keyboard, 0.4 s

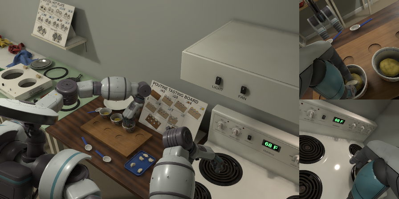R 200 921 784, 0 100 -1, 97 0 25, 119, tips 21 -14 152, 30 130 154, 6 130 155. L -135 1172 1383, -2 99 15, 60 -11 79, 2, tips 22 -43 153, 24 -76 155, 9 -54 86. Camera 1248, 0 58 81, 100 1 0

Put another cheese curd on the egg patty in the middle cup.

L> r9 s1 z5 thumb 0 4 0 index 0 -3 0 middle 0 0 3
